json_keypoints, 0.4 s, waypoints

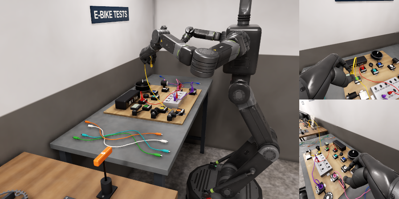R 431 -385 1114, -29 50 -82, 86 50 0, 10, tips 15 29 124, 15 65 126, 7 43 74, -10 40 66, -21 39 59. L 453 234 1160, 0 -55 -83, -100 1 0, 1, tips 17 -35 124, 16 -57 125, 6 -45 62, -10 -43 55, -22 -42 50. Base. Camera -11 1429 1421, 35 -87 -35, -93 -36 -2
{"right": {"points": [465.4, -444.3, 1212.3, 418.0, -392.4, 1113.9, 444.0, -377.3, 1114.0], "thumb": [15.3, 29.0, 124.3], "index": [15.4, 64.8, 125.6], "middle": [6.6, 43.4, 73.8], "ring": [-9.5, 40.2, 65.9], "little": [-21.0, 39.3, 59.4]}, "left": {"points": [454.0, 300.5, 1259.8, 443.1, 234.0, 1159.9, 463.9, 233.9, 1159.9], "thumb": [17.5, -35.2, 123.9], "index": [16.0, -56.8, 124.9], "middle": [6.4, -45.1, 62.0], "ring": [-9.9, -43.5, 55.3], "little": [-22.1, -42.5, 50.3]}, "base": [0.0, 0.0, 0.000]}

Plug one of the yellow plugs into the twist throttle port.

{"right": {"points": [465.1, -444.6, 1212.2, 417.7, -392.6, 1113.8, 443.8, -377.5, 1113.9], "thumb": [15.5, 29.7, 124.3], "index": [14.9, 65.2, 125.7], "middle": [6.6, 43.3, 73.3], "ring": [-9.6, 40.2, 66.0], "little": [-20.7, 39.3, 59.0]}, "left": {"points": [421.0, 286.2, 1352.3, 409.9, 202.7, 1266.2, 429.9, 202.5, 1266.1], "thumb": [17.5, -55.4, 116.8], "index": [20.0, -37.9, 116.9], "middle": [6.3, -45.1, 62.8], "ring": [-10.1, -43.3, 55.8], "little": [-21.8, -42.5, 50.3]}, "base": [0.0, 0.1, 0.000]}
